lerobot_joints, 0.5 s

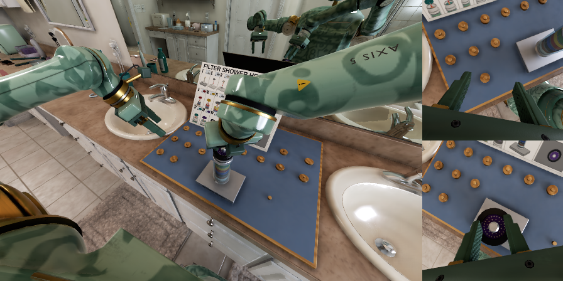R joints 135 -1 -110 109 -107 62 63, 415 112 207, 39 27 -88, 56 -83 0, 34. L joints -13 87 35 130 123 -87 -156, 408 333 207, 35 -32 -88, -66 -75 1, 64. Torso joints 297. Base. Camera 156 34 495, 64 29 -71, 42 -91 0
{"right_j1.pos": 134.5, "right_j2.pos": -1.3, "right_j3.pos": -109.8, "right_j4.pos": 108.7, "right_j5.pos": -107.2, "right_j6.pos": 61.9, "right_j7.pos": 62.7, "right_grip.pos": 31, "left_j1.pos": -13.1, "left_j2.pos": 87.3, "left_j3.pos": 35.2, "left_j4.pos": 130.0, "left_j5.pos": 123.3, "left_j6.pos": -87.3, "left_j7.pos": -156.2, "left_grip.pos": 58, "t1.pos": 297.1, "forward.pos": 0.0, "left.pos": 0.0, "turn_left.pos": 0.0}

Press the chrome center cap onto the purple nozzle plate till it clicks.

{"right_j1.pos": 137.9, "right_j2.pos": 7.9, "right_j3.pos": -108.0, "right_j4.pos": 110.4, "right_j5.pos": -101.2, "right_j6.pos": 64.5, "right_j7.pos": 52.0, "right_grip.pos": 31, "left_j1.pos": -13.1, "left_j2.pos": 87.5, "left_j3.pos": 35.1, "left_j4.pos": 130.0, "left_j5.pos": 123.2, "left_j6.pos": -87.1, "left_j7.pos": -156.2, "left_grip.pos": 58, "t1.pos": 297.0, "forward.pos": 0.0, "left.pos": 0.0, "turn_left.pos": 0.0}
